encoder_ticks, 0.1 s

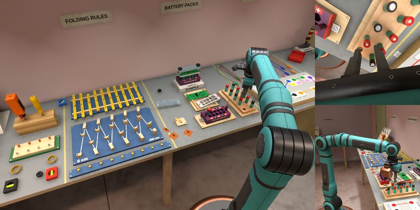R joints 57 -3 100 0 84 102, 364 -473 105, 0 0 -100, 35 -94 0, 29. Camera 63 454 809, 54 -51 -67, -69 -72 -2
2701,2009,3182,2050,3001,3207,29

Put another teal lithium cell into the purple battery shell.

2700,2008,3187,2048,2996,3208,29
